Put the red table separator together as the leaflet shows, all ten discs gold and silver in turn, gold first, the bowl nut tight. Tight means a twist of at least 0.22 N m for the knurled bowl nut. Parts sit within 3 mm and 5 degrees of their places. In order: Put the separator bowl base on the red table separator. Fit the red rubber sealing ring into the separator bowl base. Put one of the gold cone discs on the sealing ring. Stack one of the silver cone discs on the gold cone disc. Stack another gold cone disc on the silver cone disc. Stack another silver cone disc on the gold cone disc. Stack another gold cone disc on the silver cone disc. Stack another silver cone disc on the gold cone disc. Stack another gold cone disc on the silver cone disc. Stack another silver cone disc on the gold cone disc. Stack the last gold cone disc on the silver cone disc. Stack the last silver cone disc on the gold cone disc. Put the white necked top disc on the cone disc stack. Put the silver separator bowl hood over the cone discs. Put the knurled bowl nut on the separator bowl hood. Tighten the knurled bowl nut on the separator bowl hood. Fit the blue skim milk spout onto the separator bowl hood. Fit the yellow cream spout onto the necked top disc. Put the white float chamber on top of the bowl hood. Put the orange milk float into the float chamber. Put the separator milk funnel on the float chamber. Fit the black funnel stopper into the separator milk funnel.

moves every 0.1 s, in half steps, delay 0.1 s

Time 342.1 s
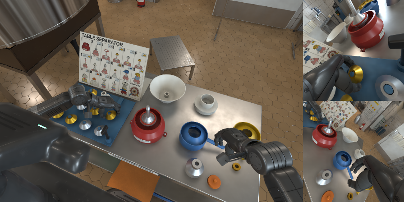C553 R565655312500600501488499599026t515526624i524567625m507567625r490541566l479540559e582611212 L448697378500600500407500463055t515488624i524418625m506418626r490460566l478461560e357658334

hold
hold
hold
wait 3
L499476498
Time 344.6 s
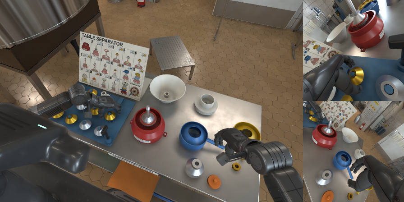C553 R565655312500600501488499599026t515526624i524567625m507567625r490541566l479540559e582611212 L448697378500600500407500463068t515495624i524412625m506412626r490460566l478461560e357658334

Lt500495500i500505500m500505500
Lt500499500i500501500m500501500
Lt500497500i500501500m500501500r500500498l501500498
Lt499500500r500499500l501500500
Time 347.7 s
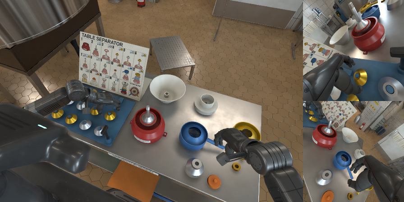C553 R565655312500600501488499599026t515526624i524567625m507567625r490541566l479540559e582611212 L448690378500600500407500463069t515495625i524412625m506411626r490460566l478461560e357656336

L500530500
L500524500
L500514500
hold
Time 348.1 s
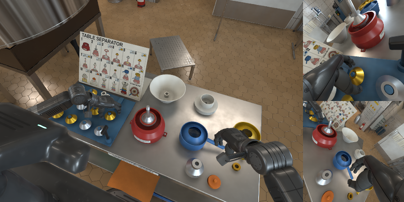C553 R565655312500600501488499599026t515526624i524567625m507567625r490541566l479540559e582611212 L448697378500600500407500463069t515495625i524412625m506411626r490460566l478461560e357658334

hold
L497498499t500498500i500502500m500503500
Lt500495500i500505500m500505500
L497498499
Lt500496500i500505500m500505500
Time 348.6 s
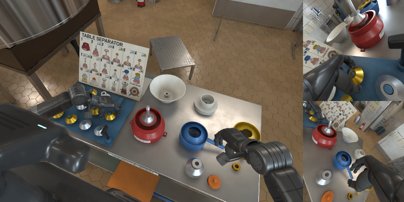C553 R565655312500600501488499599026t515526624i524567625m507567625r490541566l479540559e582611212 L448697378500600500407500463065t515493625i524414625m506414626r490460566l478461560e357658334

Lt500496500
Lt500498500i500501500r500500499l501500499
Lt500497500i500501500m500502499r500500498l501500498
Lt500499500m500500499r500499500l501500500
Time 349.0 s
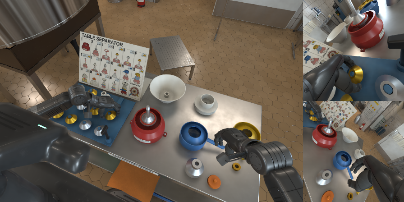C553 R565655312500600501488499599026t515526624i524567625m507567625r490541566l479540559e582611212 L448697377500600500407500463056t515489625i524418625m506418626r490460566l479461559e357658334

Lt500498500i500502500m500501500r500499500l500500499
Lt500499500i500500499m500499500r500500501l500500501
Lt500505500i500494500m500494500
Lt500508500i500492500m500492500
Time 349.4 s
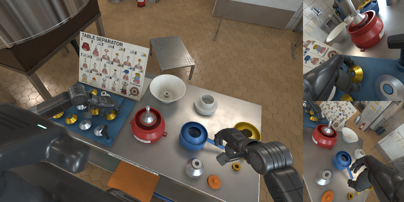C553 R565655312500600501488499599026t515526624i524567625m507567625r490541566l479540559e582611212 L448697377500600500407500463054t515488625i524419625m506419625r490460566l479461559e357658334

hold
Lt500503500
hold
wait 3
L500478500
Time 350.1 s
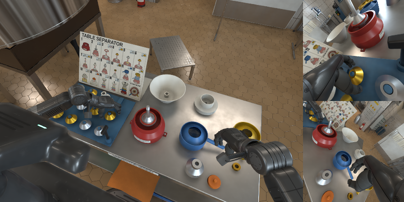C553 R565655312500600501488499599026t515526624i524567625m507567625r490541566l479540559e582611212 L448697377500600500407500463069t515495625i524412625m506411625r490460566l479461560e357658334

L500456500
L499448503
L500458500
L500474500
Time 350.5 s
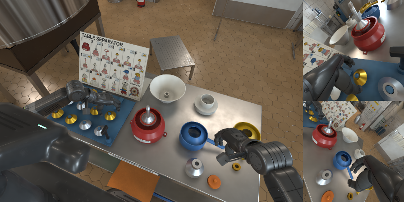C553 R565655312500600501488499599026t515526624i524567625m507567625r490541566l479540559e582611212 L448689378500600500407500463069t515495625i524412625m506411625r490460566l479461560e357656335

hold
hold
hold
L498512501
L498526501
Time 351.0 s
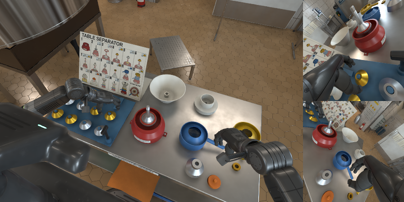C553 R565655312500600501488499599026t515526624i524567625m507567625r490541566l479540559e582611212 L448687378500600500407500463069t515495625i524412625m506411625r490460566l479461560e357655336

L498536501498502501500
L498536501
L498532501
L497526499
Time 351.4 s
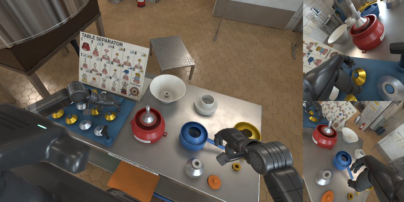C553 R565655312500600501488499599026t515526624i524567625m507567625r490541566l479540559e582611212 L448694378500600499407499463069t515495625i524412625m506411625r490460566l479461560e358657335

L497514499
hold
hold
L502498499t500498500i500503500m500503500
L503496501t500496500i500506500m500505500
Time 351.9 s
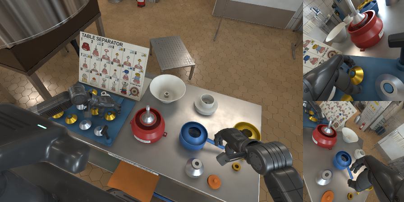C553 R565655312500600501488499599026t515526624i524567625m507567625r490541566l479540559e582611212 L448697378500600499407500463069t515495625i524412625m506411625r490460566l479461560e357658334

Lt500496500m500505500
L500498500t500496500i500504500m500505500
Lt500496500m500503500
Lt500500499m500501500
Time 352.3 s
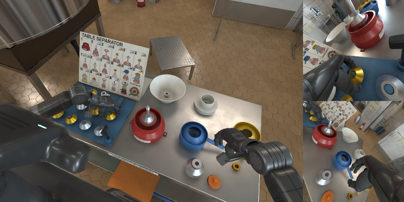C553 R565655312500600501488499599026t515526624i524567625m507567625r490541566l479540559e582611212 L448697378500600500407500463060t515492625i524417625m506416625r490460566l479461560e358658334

Lt500498500i500502500m500501500r500500499l500500499
Li500501500r499500500l500501500
Lt500496500i500501500m500502500r500500499l500500499
Lt500499500i500499500m501500500r500500501l500500501
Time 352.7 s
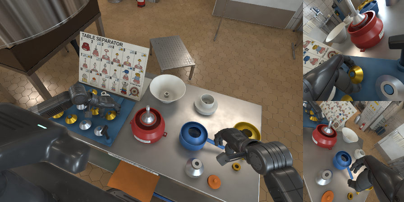C553 R565655312500600501488499599026t515526624i524567625m507567625r490541566l479540559e582611212 L448697378500600500407500463055t515489624i524419625m506419625r490460566l479461559e358658334

Lm500499500
Lt500505500i500494500m500494500
Lt500508500i500492500m500492500
Li500494500
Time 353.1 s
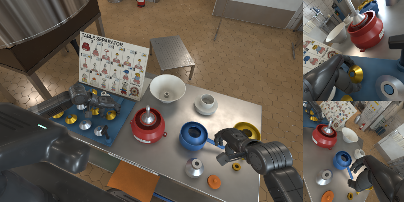C553 R565655312500600501488499599026t515526624i524567625m507567625r490541566l479540559e582611212 L448697378500600500407500463056t515489624i524417625m506417625r490460566l478461560e358658334

Lm500497500
Lt500501500
hold
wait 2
L498478501
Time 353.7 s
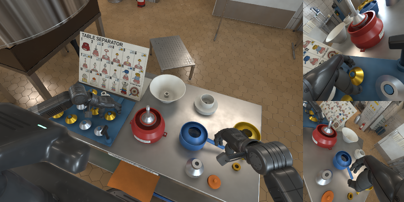C553 R565655312500600501488499599026t515526624i524567625m507567625r490541566l479540559e582611212 L448697378500600500407500463069t515495624i524412625m506411625r490460566l478461560e358658334

L498458501
L498450501
L497458499
L498474501
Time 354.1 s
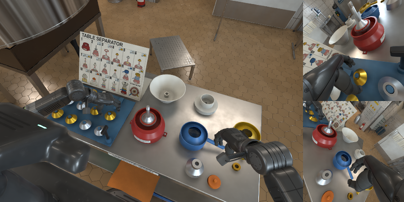C553 R565655312500600501488499599026t515526624i524567625m507567625r490541566l479540559e582611212 L448689378500600500407500463069t515495624i524412625m506411625r490460566l478461560e357656336

L498492501
hold
hold
hold
L500512500
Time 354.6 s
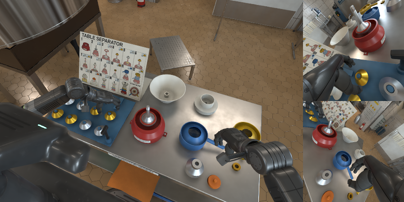C553 R565655312500600501488499599026t515526624i524567625m507567625r490541566l479540559e582611212 L448687378500600500407500463069t515495624i524412625m506411625r490460566l478461560e357655336

L500524500500498500500
L499534498
L499536498
L499532498
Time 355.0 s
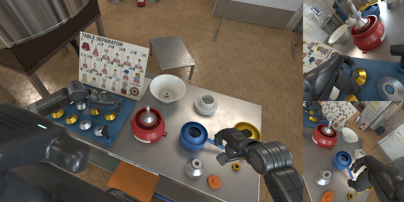C553 R565655312500600501488499599026t515526624i524567625m507567625r490541566l479540559e582611212 L448693378500600499407499462069t515495624i524412625m506411625r490460566l478461560e357656335

L499524498502500499500
L498514501
hold
hold
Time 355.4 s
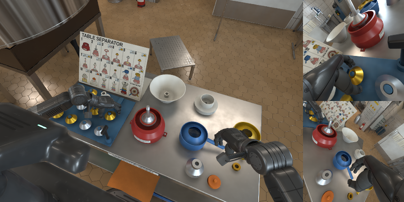C553 R565655312500600501488499599026t515526624i524567625m507567625r490541566l479540559e582611212 L448697378500600500407500462069t515495624i524412625m506411625r490460566l478461560e357658334

hold
Lt500495500i500505500m500505500
L499498498
Lt500495500i500505500m500505500
L500498500t500499500i500501500m500501500
Lt500497500i500502500m500501500r500500498l500500498
